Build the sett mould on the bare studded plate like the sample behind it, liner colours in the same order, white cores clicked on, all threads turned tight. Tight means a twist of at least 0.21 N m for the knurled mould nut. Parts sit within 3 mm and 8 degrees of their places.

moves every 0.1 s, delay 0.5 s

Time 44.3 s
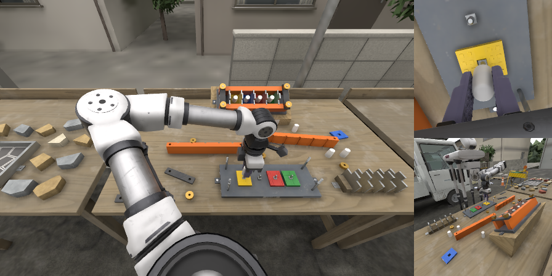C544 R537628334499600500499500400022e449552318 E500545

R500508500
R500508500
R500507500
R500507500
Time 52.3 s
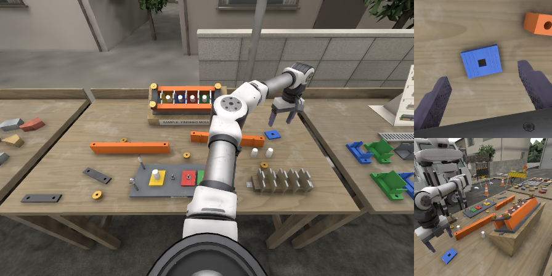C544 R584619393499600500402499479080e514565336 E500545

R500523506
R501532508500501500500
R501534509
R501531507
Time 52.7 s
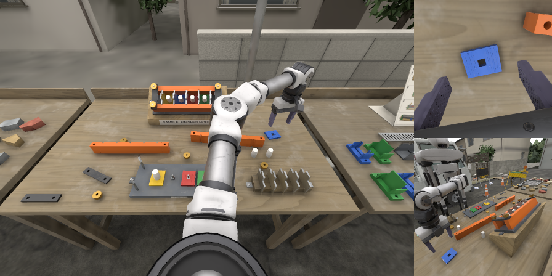C544 R585619393499600500402500479080e514565336 E500545

R501527504
R500521502
R500515501
R500508500
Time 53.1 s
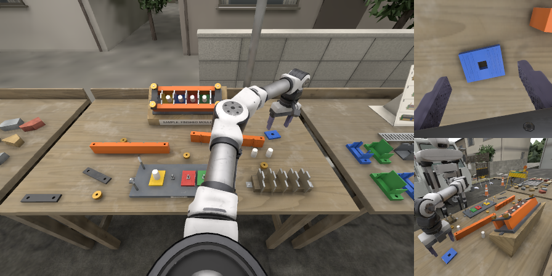C544 R585629396500600500402500479080e517572336 E500545

hold
hold
R500500500500500500479
hold
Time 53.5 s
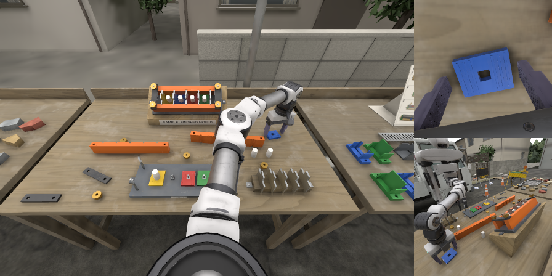C544 R585640397500600500402500479080e518577336 E500545

hold
hold
hold
hold
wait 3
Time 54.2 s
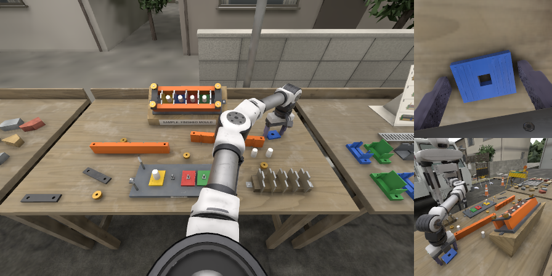C544 R585641397500600500402500479080e518577336 E500545

R500500500500500500495
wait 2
R497487499500499500500
R493473497500497500500
R482464491500492500500
R472464484500487499500
R461472478499485499500
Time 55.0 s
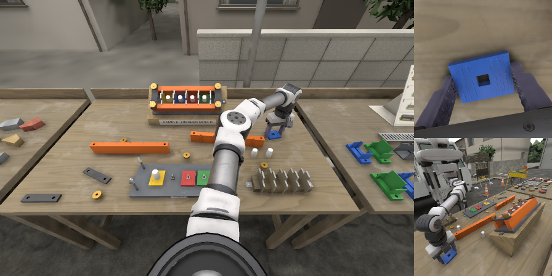C544 R585641397500600500402500479063e518577336 E500545

R455482474499484500500
R453489473499484500500
R452491473499484500500
R451492473499484500500
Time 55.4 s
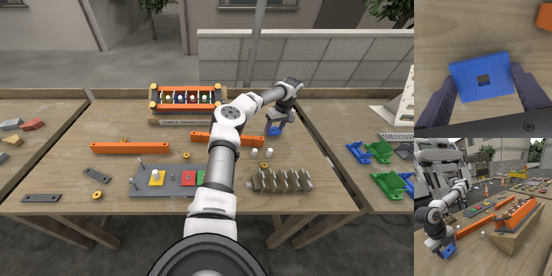C544 R580630395500600501404500471063e506569338 E500545

R452491473500485500500
R452491472500485500500
R451492472499484500500
R452492473499484500500
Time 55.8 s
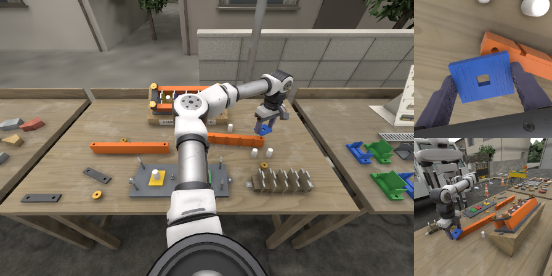C544 R560622384500600501413501450063e480563335 E500545

R452492473499485500500
R452492473500485500500
R451494473500484500500
R451499473499484500500
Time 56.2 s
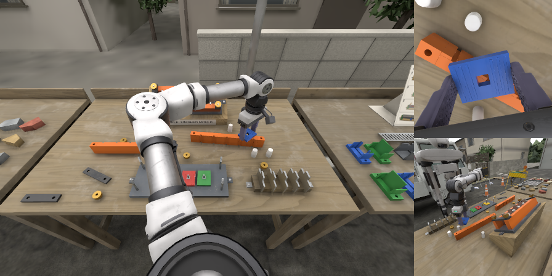C544 R539619372500600501427501431063e457558325 E500545

R452505473499484500500
R453510473499485500500
R453513473500485500500
R453515473500485500500
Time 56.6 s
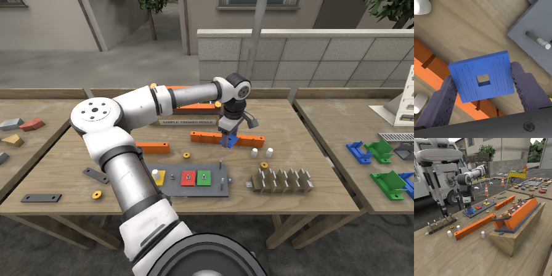C544 R518616361500600501445501417063e439554310 E500545

R454515474500485500500
R456514475500485500500
R459513477499486500500
R468513481499489500500
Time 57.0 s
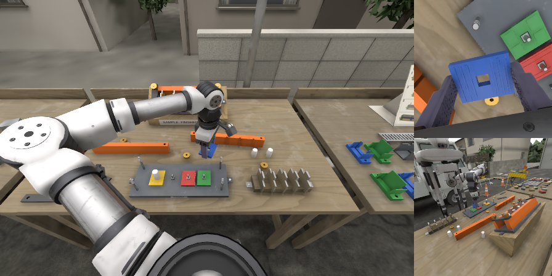C544 R497618349500600500466501406063e424554291 E500545

R477512487500492501500
R488507494500495501500
R496502498
hold
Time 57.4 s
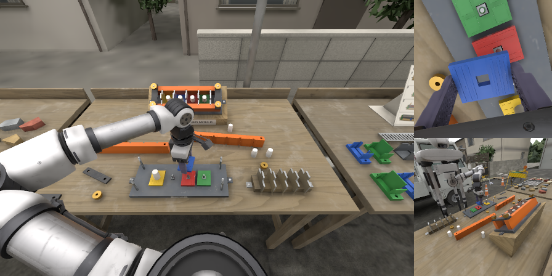C544 R478625338501600501488501401063e415557270 E500545

hold
hold
R499501501
R498502502
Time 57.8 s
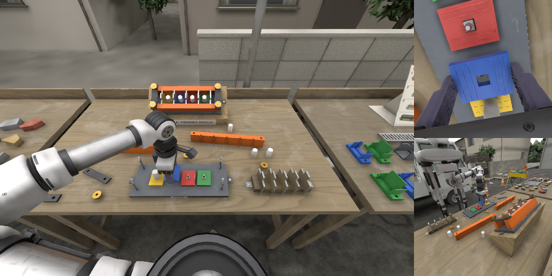C544 R469629334500600500499500400063e413558263 E500545

R498503503
R499503503
R499503501
R500504500
R500505500
R500505500
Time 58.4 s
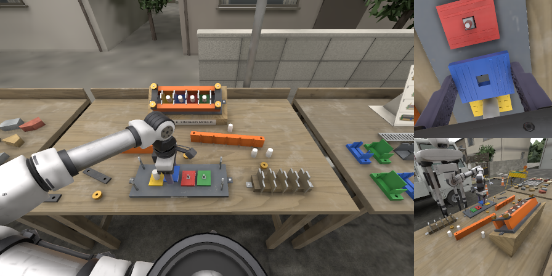C544 R468629334500600500499500400063e413558263 E500545

R500505500
R501505500
R500505500
R500505500
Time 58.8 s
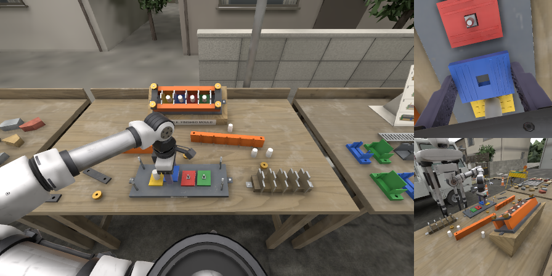C544 R468631335500600500499500400063e413559264 E500545

R500505500
R500505500500501500500
R500505500
R500504500
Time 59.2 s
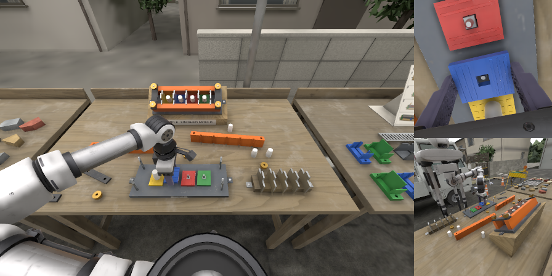C544 R468633335500600500499500400063e413560264 E500545

R500504500
R500505500
R500505500
R500505500
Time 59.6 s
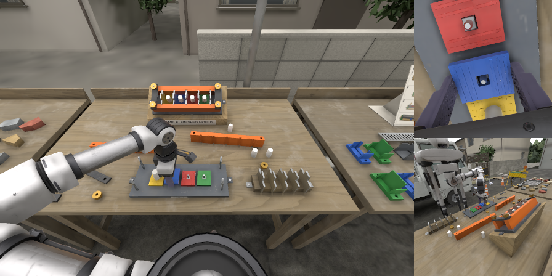C544 R468636335500600500498500400063e412561264 E500545

hold
R500500500
hold
hold
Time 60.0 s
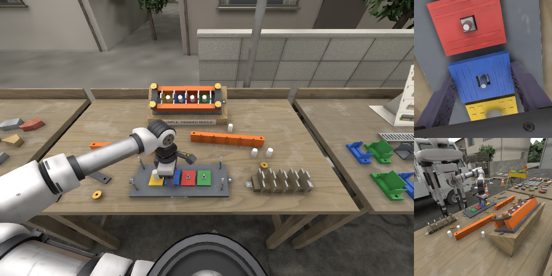C544 R468638335500600500498500400063e412562265 E500545

hold
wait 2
R500500500500500500511
hold
hold
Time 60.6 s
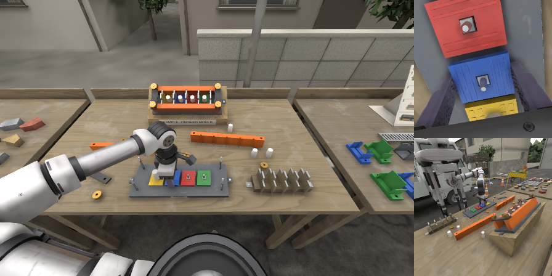C544 R468638335500600500498500400063e412563265 E500545

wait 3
R503488501
R508477503500500500468
R522476508
R535480513500501500500
R543482516
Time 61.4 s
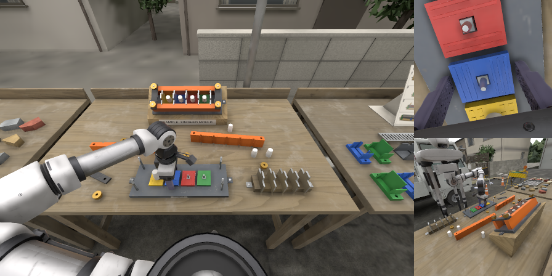C544 R468638335500600500498500400074e412563265 E500545

R545483516500501500500
R545483516500501499500
R546484517500501499500
R546484518500501500500
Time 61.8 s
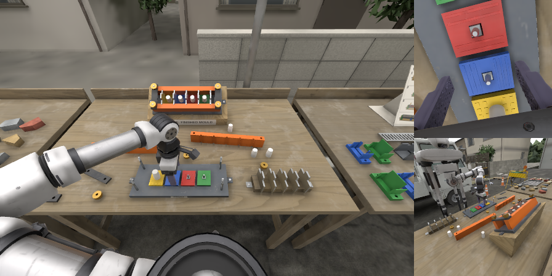C544 R475630337500600500498500400074e415558273 E500545

R546484517500502500500
R546487517
R547492517
R547500517501501500500
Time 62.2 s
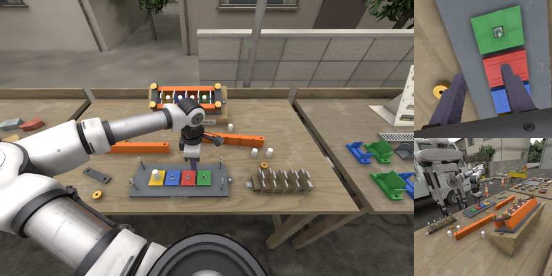C544 R494622344500600500496500400042e424553291 E500545

R548506517501502500500
R548510517
R547511517500501499500
R545510517
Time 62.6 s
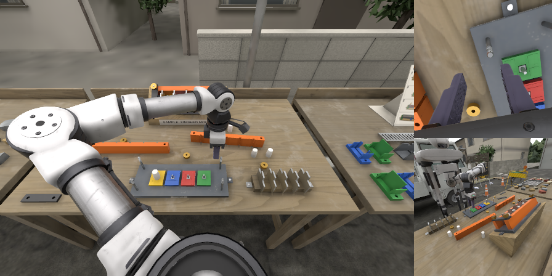C544 R515616351500600500494500400042e438550308 E500545

R543509516500501500500
R536508513
R527507510501501500500
R514504505
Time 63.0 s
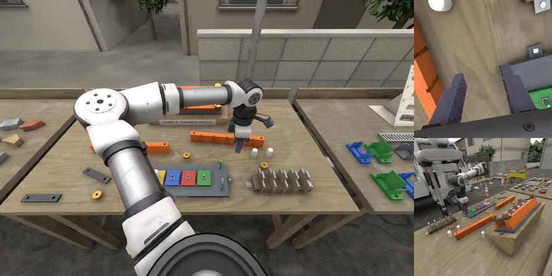C544 R536619358500600500492500400042e455552322 E500545

hold
R500499500
hold
hold
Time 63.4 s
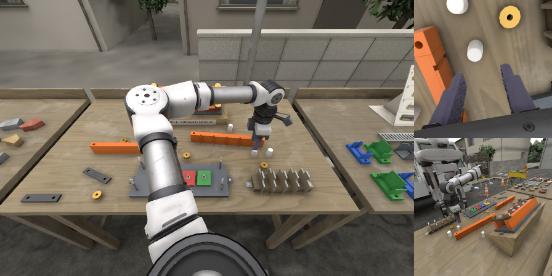C544 R553623364500600500491500400042e470555330 E500545

hold
R497509500
R495518500
R495524500499501500500
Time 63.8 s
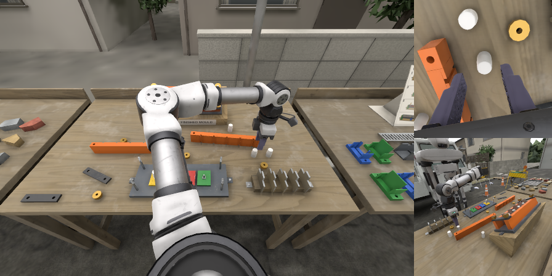C544 R556623365500600501491501400042e472556331 E500545

R497525500
R499523500
R500519500
R500514500
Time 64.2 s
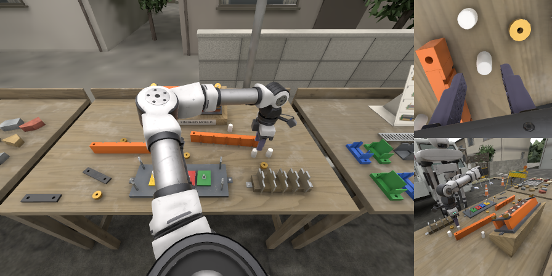C544 R554627365500600500491500400042e471557331 E500545

R500511500
R500506500
R500502500
hold
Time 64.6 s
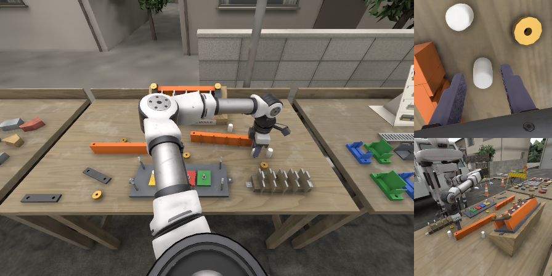C544 R554637365500600500490500401042e470562332 E500545

R500500500500500500460
R500500500500500500460
R500500500500500500460
R500500500500500500463
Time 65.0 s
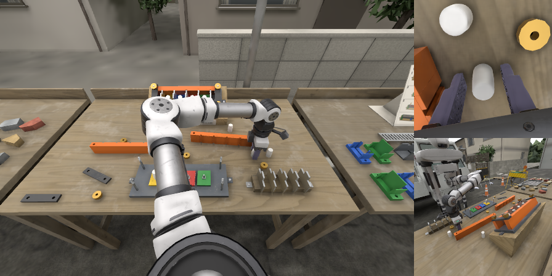C544 R554640365500600500490500401042e471564332 E500545

hold
hold
hold
hold
hold
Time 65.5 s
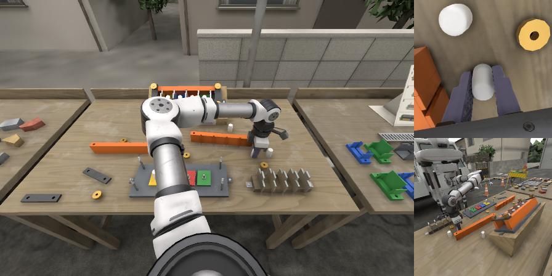C544 R554640365500600500490500401022e471564332 E500545

hold
R497487499
R492474497
R480469491
R468471485500500500500
R460472483
R458472481
R458472481
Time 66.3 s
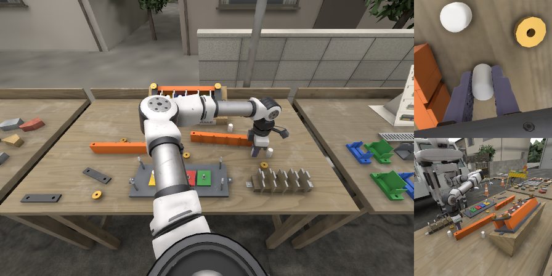C544 R552634365500600500490500401022e469561331 E500545

R458474481
R455480480
R453487479
R453496479
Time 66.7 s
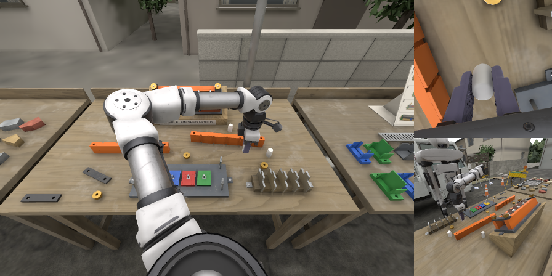C544 R536622358500600501490501401022e453553321 E500545

R453505479500500500500
R453514479
R455519480
R459521481
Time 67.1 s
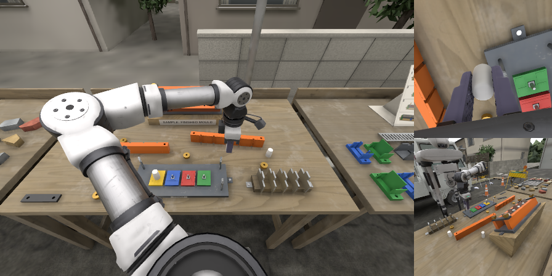C544 R517613349500600500490500401022e437548305 E500545

R462521483
R471519487
R481517491
R492511496
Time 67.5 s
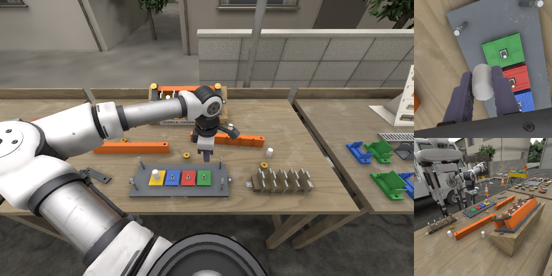C544 R496618340501600501490501401022e423552287 E500545

hold
R500500500
hold
hold
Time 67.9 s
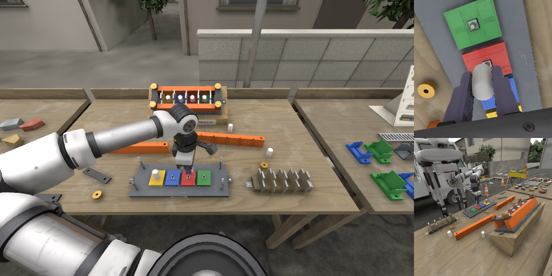C544 R483626335500600500490500401022e416557274 E500545

R500502500
R501505500
R501507500
R500507500
R500508500
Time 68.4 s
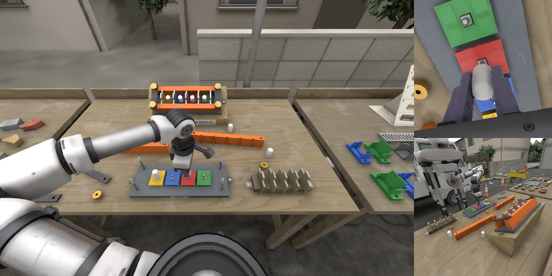C544 R483628334500600500490500401022e416557274 E500545

R501508500
R501508500
R500508500
R500507500
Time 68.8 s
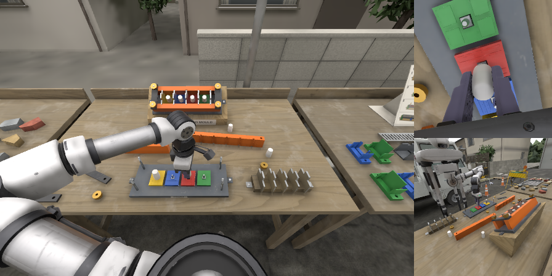C544 R483630334500600500490500401022e416558274 E500545

R500506500
R500509500
R500511500
hold
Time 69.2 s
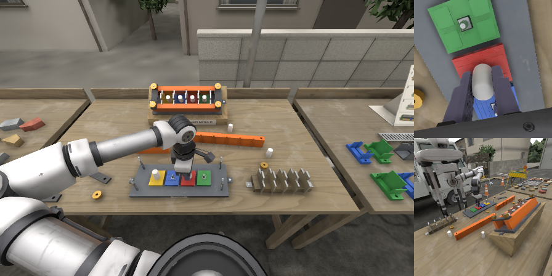C544 R483634334500600500490500401022e415560275 E500545

hold
R500504500
R500499500
R500497500
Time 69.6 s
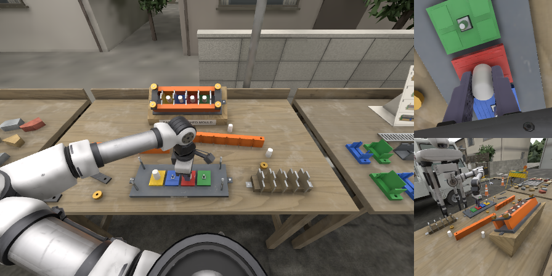C544 R483634335500600501490501401022e415560276 E500545

hold
hold
R500500500
hold
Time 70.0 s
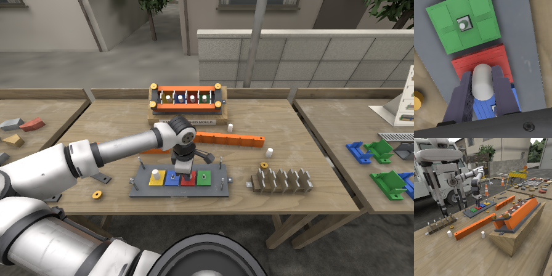C544 R483634334500600501490501401022e415560275 E500545

hold
hold
R500500500500500500512
hold
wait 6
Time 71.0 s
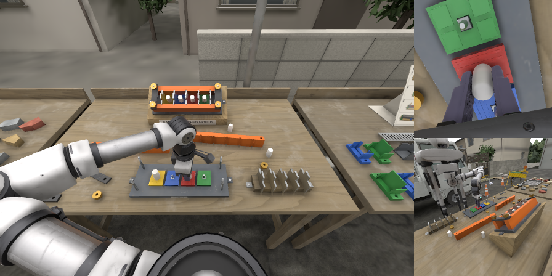C544 R483634334500600501490501401022e415560275 E500545

R500485500
R502471502
R509469514500503500500
R518477527499506500508
R526488538499508500500
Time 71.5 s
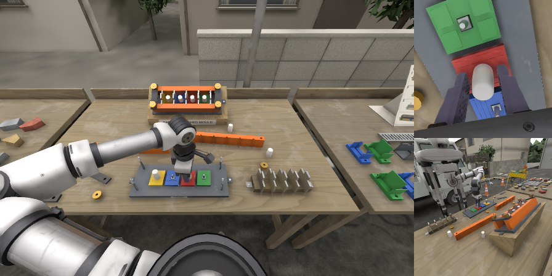C544 R483634334500600501490501401034e415560275 E500545

R530496544500509500500
R532499545500510500500
R532500545500509500500
R532501545500509500500
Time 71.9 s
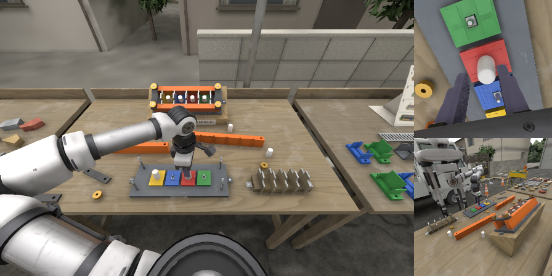C544 R486623339500600501487501401034e419555281 E500545

R531501546501509500500
R531500546501509500500
R531500546501510500500
R531501545500510500500
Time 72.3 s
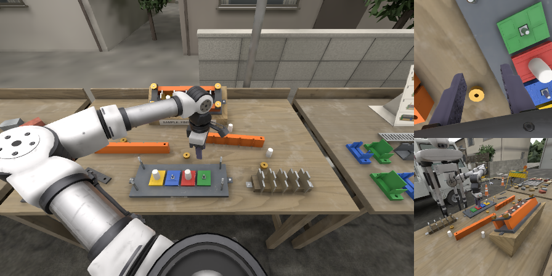C544 R499621357500600499473499404042e431556302 E500545

R531501545500509500500
R530501545501509500500
R529501543501509500500
R524504536501508500500
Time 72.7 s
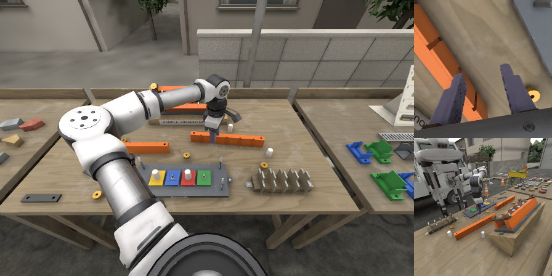C544 R513620377500600499461500408042e447559319 E500545

R517507527501506500500
R508505515
hold
hold
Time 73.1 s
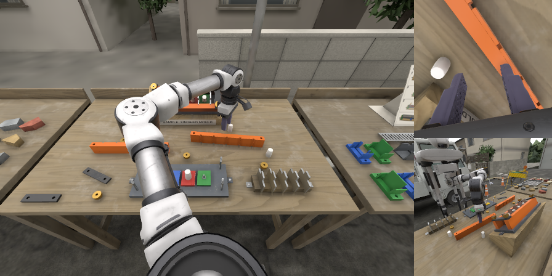C544 R527620396500600499448499415042e467563331 E500545

hold
R500500499503506502500
R501499498505513503496
R501498497506515503500
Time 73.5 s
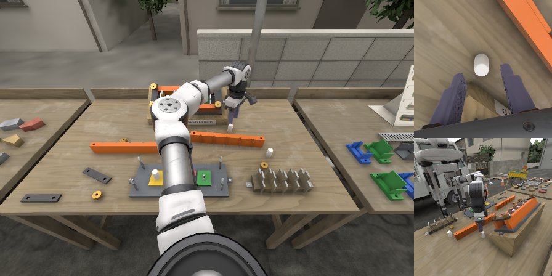C544 R533622405501600499442500419042e477565334 E500545

R500498497506514504500
R501499497506514504500
R501499497506514504500
R501500496505514505500
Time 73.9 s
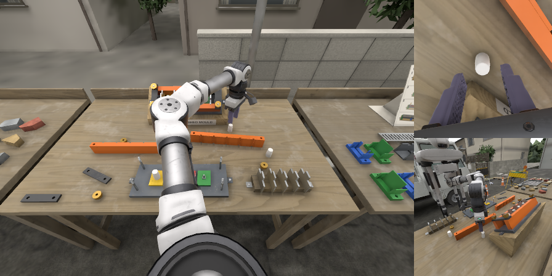C544 R534622405499600502437501422042e475564334 E500545

R501500496505515505500
R501499496505514506500
R501499497505513505500
R501500498503508503500
